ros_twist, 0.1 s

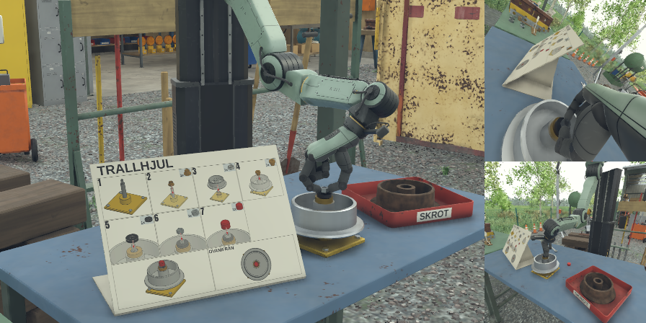R 586 101 126, -1 -4 -100, -25 -97 4, 6, tips 22 38 128, 24 72 131, 8 54 76, -14 52 67. Base. Camera 2029 -529 614, -93 27 -25, 28 96 0

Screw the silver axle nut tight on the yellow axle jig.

twist: {linear: {x: 0.004, y: -0.006, z: 0.001}, angular: {x: 0.00, y: 0.00, z: 0.61}}
gripper: {position: 0.006}
thumb: {thumb_x: 0.001, thumb_y: -0.010, thumb_z: 0.009}
index: {index_x: 0.000, index_y: 0.000, index_z: 0.000}
middle: {middle_x: 0.000, middle_y: 0.000, middle_z: 0.000}
ring: {ring_x: 0.000, ring_y: 0.000, ring_z: 0.000}
cmd_vel: {linear: {x: 0.000, y: 0.000}, angular: {z: 0.00}}
